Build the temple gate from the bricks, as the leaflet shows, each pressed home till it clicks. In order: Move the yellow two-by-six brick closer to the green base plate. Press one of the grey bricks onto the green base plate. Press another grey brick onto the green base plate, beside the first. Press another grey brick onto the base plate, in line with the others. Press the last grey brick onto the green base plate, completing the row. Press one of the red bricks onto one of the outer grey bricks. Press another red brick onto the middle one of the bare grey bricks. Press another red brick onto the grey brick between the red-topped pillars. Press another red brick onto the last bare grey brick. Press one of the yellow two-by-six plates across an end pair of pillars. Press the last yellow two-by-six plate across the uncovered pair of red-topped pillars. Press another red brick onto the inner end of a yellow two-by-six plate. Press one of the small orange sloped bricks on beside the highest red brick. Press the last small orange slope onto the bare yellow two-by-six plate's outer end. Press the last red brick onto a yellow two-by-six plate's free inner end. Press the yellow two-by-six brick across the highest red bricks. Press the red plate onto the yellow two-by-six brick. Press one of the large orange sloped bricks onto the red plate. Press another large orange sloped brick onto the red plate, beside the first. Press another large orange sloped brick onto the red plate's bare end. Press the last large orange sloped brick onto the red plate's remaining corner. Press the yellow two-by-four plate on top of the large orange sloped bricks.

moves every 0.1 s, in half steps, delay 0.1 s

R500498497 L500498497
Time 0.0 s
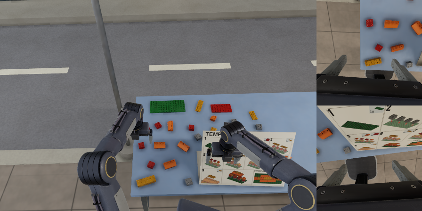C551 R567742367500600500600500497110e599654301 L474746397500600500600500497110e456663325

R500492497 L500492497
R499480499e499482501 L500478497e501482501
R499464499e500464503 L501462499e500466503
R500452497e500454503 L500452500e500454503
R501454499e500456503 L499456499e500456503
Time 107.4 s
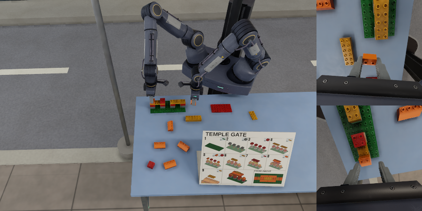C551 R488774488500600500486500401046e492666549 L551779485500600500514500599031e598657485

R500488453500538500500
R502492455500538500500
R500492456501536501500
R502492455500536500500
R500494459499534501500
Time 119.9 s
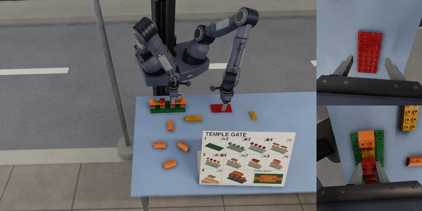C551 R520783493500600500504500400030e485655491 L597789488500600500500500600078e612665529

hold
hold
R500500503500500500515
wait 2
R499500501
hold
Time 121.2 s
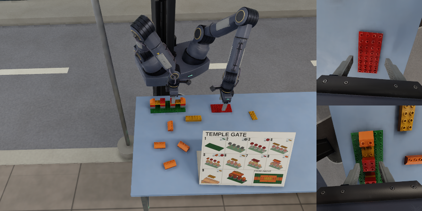C551 R521779493500600500504500400045e481653493 L597788488500600500500500600078e612665529

R562476449500502500500
R573506440
R573532440
R570544443 L499498501
R565550446
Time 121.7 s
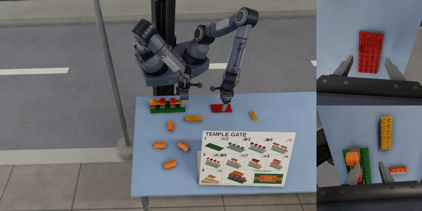C551 R536776480500600500503500400045e486658487 L597789487500600500500500600078e612665529

R559550449499502499500
R550546459
R537536469
R521520484
hold
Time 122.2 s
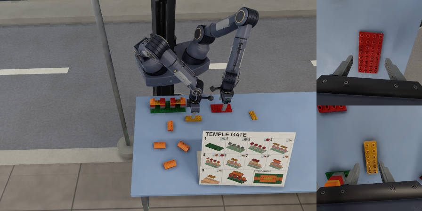C551 R550788468500600500502500400045e499671478 L597788487500600500500500600078e612665529

hold
hold
hold
R497518500 L499522501
R497536500 L499542501
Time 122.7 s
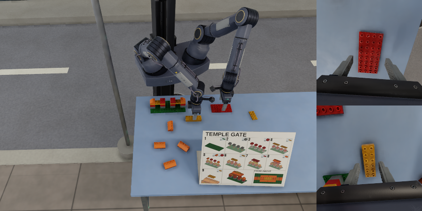C551 R551789467500600500502500400045e500672478 L597789487500600500500500600078e612665529

R497540500 L499546501
R499530501 L499534501
R499516501 L499518501
L499506501
hold
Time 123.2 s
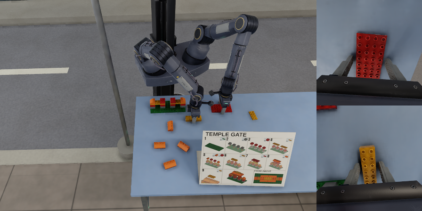C551 R551797467500600500502500400045e503676475 L597798487500600500500500600078e612670523

hold
R500498503500500500460 L499498501499500499460
R500500503500500500460 L499498501499500499460
R499500501500500500460 L499498501500500500460
L500500503500500500460
R499498501500500500466 L499500501500500500490
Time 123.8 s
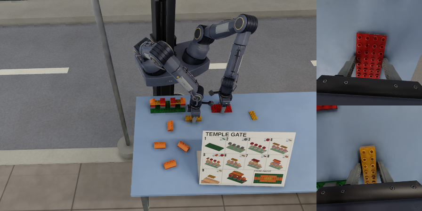C551 R551797467500600500502500400034e503676475 L597798488500600500500500600063e611670523

L499500501500500500490
R497486503 L499488501500500500490
R496462504 L497470503
R481442515 L480456503
R456432530 L453452503
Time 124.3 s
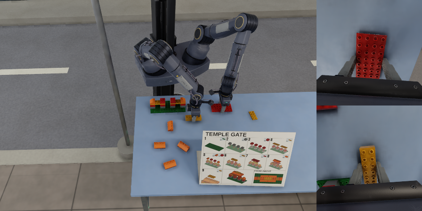C551 R551793467500600500502500400031e502674476 L597795488500600500500500600063e611668524

R435434543e432440532 L429456505
R424442549 L421466505
R418452555 L424478505500498500500
R415462558500498500500 L438484505
R413474561 L458490504
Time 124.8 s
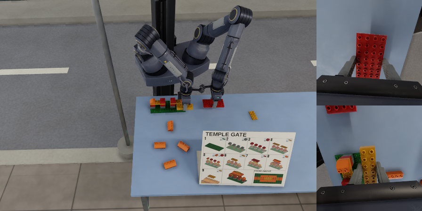C551 R535778477500600500502500400031e485659486 L581786488501600500499500600063e602661526

R410486561
R419496553
R438504543501500501500
R458506530
R479502516
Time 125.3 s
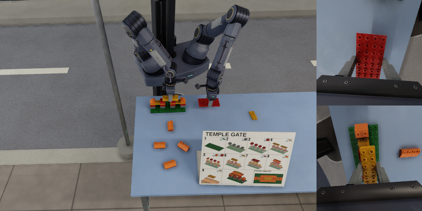C551 R514775491500600500503500400031e473650497 L576784489500600500499500600063e599660525

hold
hold
R501500501 L499498501
R501502501
R500508500
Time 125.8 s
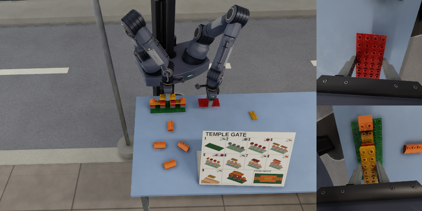C551 R512775493500600500503500400031e472650498 L576784489500600500499500600063e599660525

R501512499
R501514501
R501514501
R499520501
R500522500
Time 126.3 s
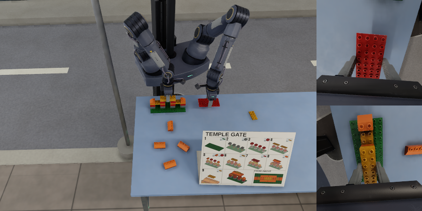C551 R512778493500600500503500400031e474651495 L576784489500600500499500600063e599660525

R500526500
R499520501
R499508501
R499500501
R499498501
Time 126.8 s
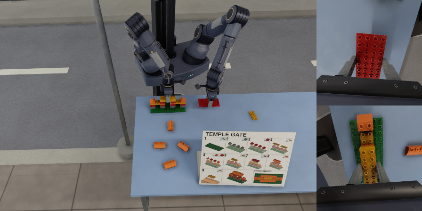C551 R512780493500600500503500400031e476652495 L576785489500600500499500600063e599661525

hold
hold
hold
R500498503500500500515
hold
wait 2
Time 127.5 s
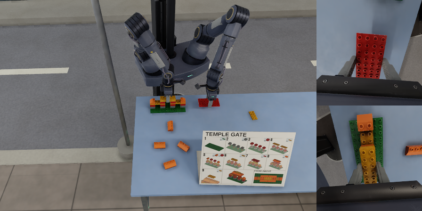C551 R512779493500600500503500400036e476652495 L576784489500600500499500600063e599660526

hold
hold
R500486500
R500460500
R499448477500496500500
R500460436500494500500
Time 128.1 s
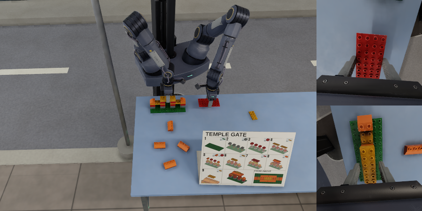C551 R512776492500600500503500400046e472650498 L576784489500600500499500600063e599660525

R501484402500492500500
R501504388500490500500
R501516385500490500500
R499522384500490500500
R500524387500490500500
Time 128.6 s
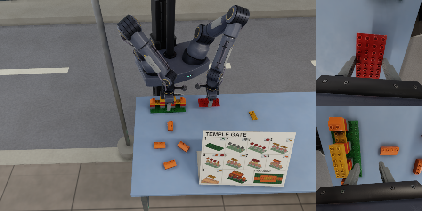C551 R512773469500600500510500401046e467654492 L576784489500600500499500600063e599660525

R501524385497490500500
R501522385497490500500
R501522385497490500500
R501522388497492500500
R501522385497492500500
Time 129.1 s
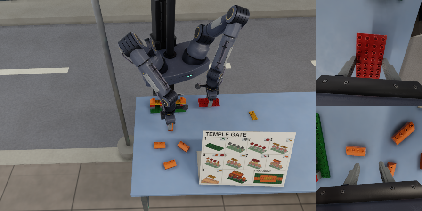C551 R512779439500600501519501402046e468668478 L576784489500600500499500600063e599660526

R502522384500490500500
R502522384500490500500
R502524387497490500500
R502522390497490500500
R503518401497492500500
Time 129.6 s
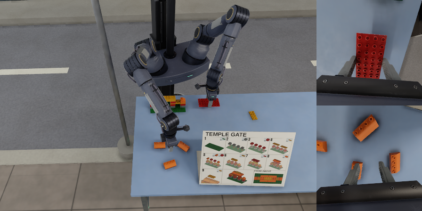C551 R512785409500600501527501404046e473688465 L576784489500600500499500600063e599660526

R503514418497494500500
R503508448497496500500
R502504477
hold
hold
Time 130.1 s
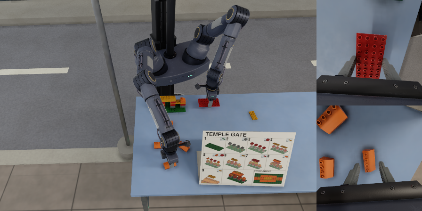C551 R512789391500600501532500405046e482707460 L576784489500600500499500600063e599660526

hold
hold
hold
R502496504
hold
hold
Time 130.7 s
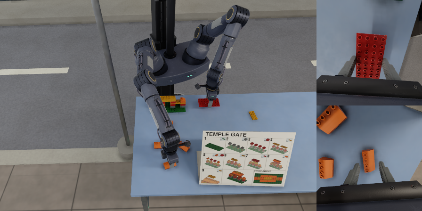C551 R513789391500600500532500405046e483706460 L576784489500600500499500600063e599660526

hold
R500518503
R502536504
R502542504
R500530503
R499516501
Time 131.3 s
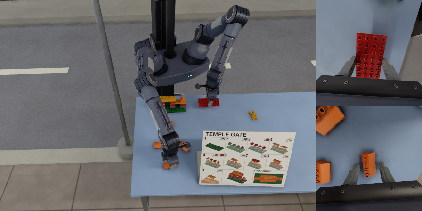C551 R513794391500600500532500405046e483710459 L576784489500600500499500600063e599660526

R499504501
hold
hold
R500498503500500500460
R500498503500500500460
R500498503500500500460
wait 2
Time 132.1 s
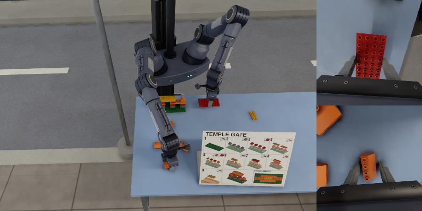C551 R513797391500600500532500405046e483711459 L576784489500600500499500600063e599660526

R500498503500500500464
hold
hold
R500488503
R500472503
R500456503
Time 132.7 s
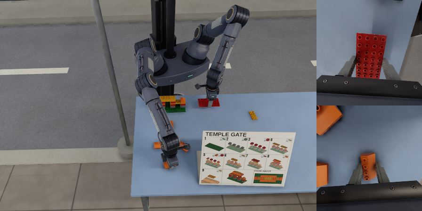C551 R513796391500600500532500405031e483711459 L576784489500600500499500600063e599660526

R500452503
R500462503
hold
hold
hold
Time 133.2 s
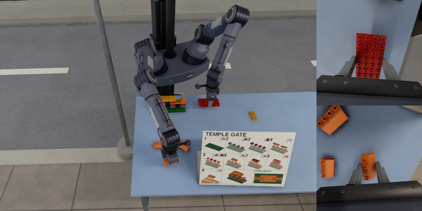C551 R513788391500600500532500405031e483705460 L576784489500600500499500600063e599660526

B496499500
B488498499
B479497499
B480497499
hold
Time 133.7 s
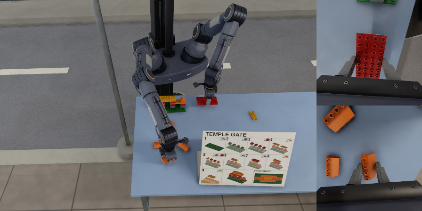C551 R510788396500600500532500405031e480705464 L573784494500600500499500600063e597660530

hold
hold
hold
hold
hold
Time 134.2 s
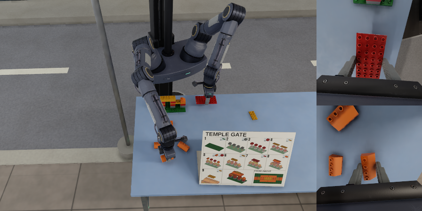C551 R509788397500600500532500405031e479706466 L572784495500600500499500600063e596660531

hold
R501498501
hold
hold
R501498525500506500500 L482486502
R500498550500512500500 L460472501
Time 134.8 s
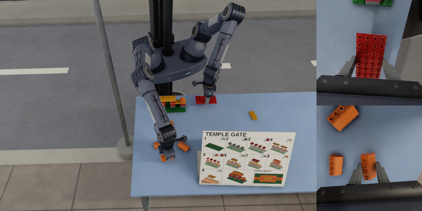C551 R509788397500600500532500405031e479706466 L572784495500600500499500600063e596660532

R499496576500520500500 L436458500
R501498592500524500500 L422454498
R501498598500526500500 L412456497500498500500
R503498596500526500500 L407460497
R500498582503522500500 L402468499
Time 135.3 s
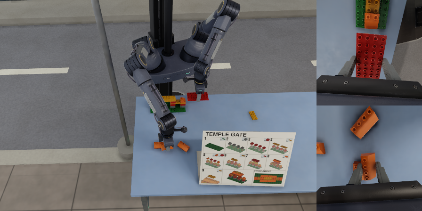C551 R509788416500600499515499401031e471688471 L556775494501600499499501600063e587656533

R502498565503516500500 L400474499
R501498537 L397484499
R502498516500502500500 L395492497
L401502497
L405508499499498501500
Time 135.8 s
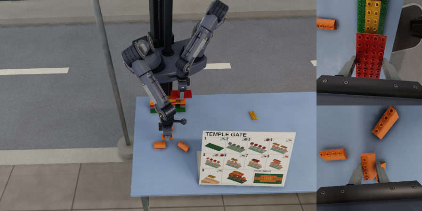C551 R510788429500600500503500400031e470680476 L530769493501600500498500600063e572656530

L421510499
L441508502
R501498501 L469504501
hold
hold
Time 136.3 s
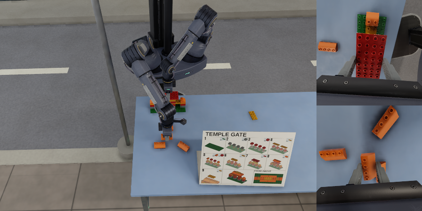C551 R509788429500600500503500400031e470680476 L512772493500600499497501600063e560660526

hold
hold
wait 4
L504504501
L504508501
L503512503
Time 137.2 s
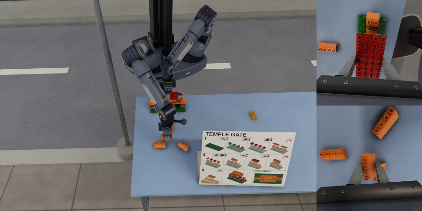C551 R510788429500600500503500400031e470680476 L512772492500600499497501600063e560661526

L500512503
L500520503
L501526501
L501534501
L501538501
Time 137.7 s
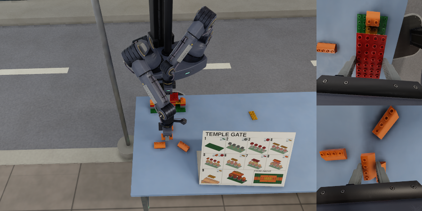C551 R510787429500600500503500400031e470680476 L512775492500600499497501600063e559662525

L503524503
L503506503
L503502503
hold
hold
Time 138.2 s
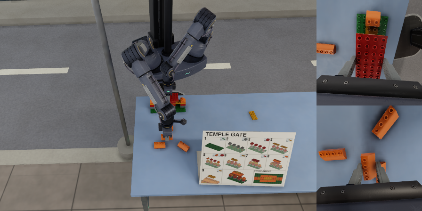C551 R510788429500600500503500400031e470680475 L512777492500600499497501600063e558663524

hold
L502502504501500499511
hold
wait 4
L503502503500500500500
hold
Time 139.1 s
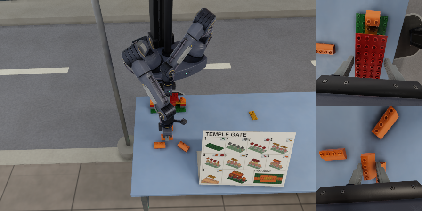C551 R510788429500600500503500400031e470680476 L512777493500600500497500600074e558663524

L501494501
L501470501500498500500
R502496504 L508450500500494500500
R506488522 L542450496500480500500
R510476545 L579466492500468500500
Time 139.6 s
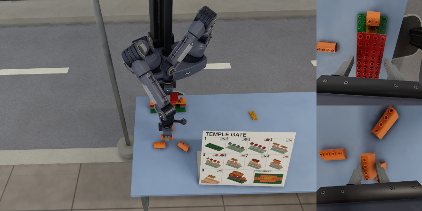C551 R510788429500600500503500400031e470680476 L513772492500600500495500600074e560661526

R512464566 L603490490500462500500
R514456582 L611506487500460500500
R517454590 L613516485500460500500
R518454594 L611518487500460500500
R517456599 L614518487500458500500
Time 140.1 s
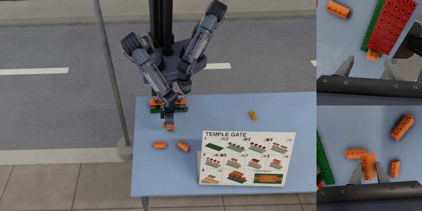C551 R513779445500600500503500400031e469667484 L537770489500600500464500593074e574656531

R517460599 L613518485500460500500
R519466603 L616518485499460499500
R518474600 L611518487499460499500
R517482601 L611518487500460500500
R518490594 L610518485500460500500
